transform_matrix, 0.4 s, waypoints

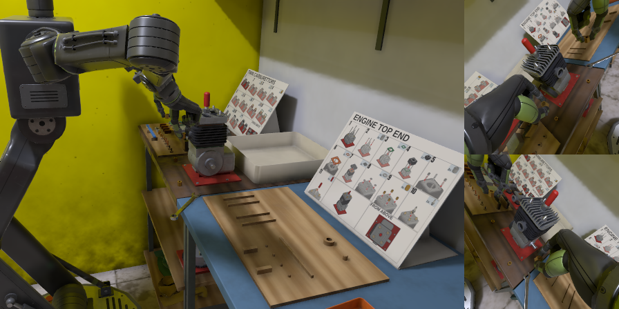R 382 -114 194, 5 10 -99, 88 47 9, 2, tips 15 34 124, 16 58 125, 7 44 64, -10 42 58, -22 41 52. L 380 114 194, 4 -11 -99, -86 51 -9, 2, tips 15 -34 124, 16 -58 125, 7 -44 65, -11 -42 57, -22 -42 52. Base. Camera 102 -1226 559, 34 87 -35, 94 -35 4
right matrix: -0.476 0.878 0.048 0.382 0.877 0.469 0.102 -0.114 0.067 0.090 -0.994 0.194; gripper: 0.002; thumb: 0.015 0.034 0.124; index: 0.016 0.058 0.125; middle: 0.007 0.044 0.064; ring: -0.010 0.042 0.058; little: -0.022 0.041 0.052
left matrix: -0.512 -0.858 0.041 0.380 -0.856 0.506 -0.105 0.114 0.070 -0.089 -0.994 0.194; gripper: 0.002; thumb: 0.015 -0.034 0.124; index: 0.016 -0.058 0.125; middle: 0.007 -0.044 0.065; ring: -0.011 -0.042 0.057; little: -0.022 -0.042 0.052
base: 0.000 0.000 0.000

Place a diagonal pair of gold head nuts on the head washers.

right matrix: -0.670 0.742 0.018 0.416 0.739 0.666 0.100 -0.108 0.062 0.081 -0.995 0.254; gripper: 0.000; thumb: 0.016 0.041 0.122; index: 0.017 0.052 0.124; middle: 0.006 0.044 0.064; ring: -0.010 0.041 0.058; little: -0.021 0.040 0.053
left matrix: -0.327 -0.944 0.052 0.389 -0.943 0.322 -0.090 0.110 0.068 -0.079 -0.995 0.255; gripper: 0.000; thumb: 0.016 -0.040 0.122; index: 0.017 -0.051 0.123; middle: 0.007 -0.044 0.064; ring: -0.010 -0.042 0.058; little: -0.021 -0.042 0.052
